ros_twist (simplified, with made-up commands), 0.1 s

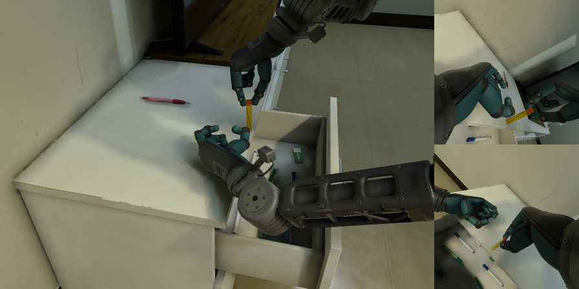R 320 38 552, 0 0 -100, 96 29 0, 1, tips 15 34 125, 16 57 126, 6 44 67, -10 41 60. L 354 97 516, 1 -100 6, -100 0 9, 14, tips 18 -26 107, 17 -67 108, 7 -43 74, -10 -40 66. Camera 229 710 918, 19 -79 -58, -97 -23 0

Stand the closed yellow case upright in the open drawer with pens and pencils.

right_twist: {linear: {x: -0.088, y: -0.008, z: 0.002}, angular: {x: 0.03, y: 0.00, z: 0.72}}
right_gripper: {position: 0.000}
right_thumb: {thumb_x: 0.000, thumb_y: 0.000, thumb_z: 0.000}
right_index: {index_x: 0.000, index_y: 0.000, index_z: 0.000}
right_middle: {middle_x: 0.000, middle_y: 0.000, middle_z: 0.000}
right_ring: {ring_x: 0.000, ring_y: 0.000, ring_z: 0.000}
left_twist: {linear: {x: 0.002, y: 0.070, z: 0.064}, angular: {x: 0.00, y: 0.00, z: 0.00}}
left_gripper: {position: 0.014}
left_thumb: {thumb_x: 0.000, thumb_y: 0.000, thumb_z: 0.000}
left_index: {index_x: 0.000, index_y: 0.000, index_z: 0.000}
left_middle: {middle_x: 0.000, middle_y: 0.000, middle_z: 0.000}
left_ring: {ring_x: 0.000, ring_y: 0.000, ring_z: 0.000}
